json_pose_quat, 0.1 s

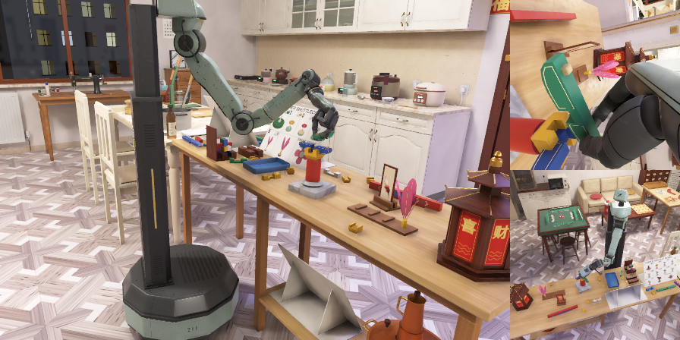R 506 -418 237, -50 -34 -80, 56 -83 0, 4, tips 21 39 148, 21 71 149, 8 53 79, -13 50 70. Base. Camera -231 -1714 556, 32 89 -31, 94 -33 2
{"arm": {"position": [0.506, -0.418, 0.237], "rotation": [0.093, 0.906, 0.279, -0.303], "gripper": 0.004, "thumb": [0.021, 0.039, 0.148], "index": [0.021, 0.071, 0.149], "middle": [0.008, 0.053, 0.079], "ring": [-0.013, 0.050, 0.070]}, "base": [0.000, 0.000, 0.000]}

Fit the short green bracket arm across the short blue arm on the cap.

{"arm": {"position": [0.468, -0.436, 0.230], "rotation": [0.071, 0.921, 0.224, -0.311], "gripper": 0.000, "thumb": [0.025, 0.065, 0.139], "index": [0.026, 0.047, 0.139], "middle": [0.008, 0.053, 0.080]}}
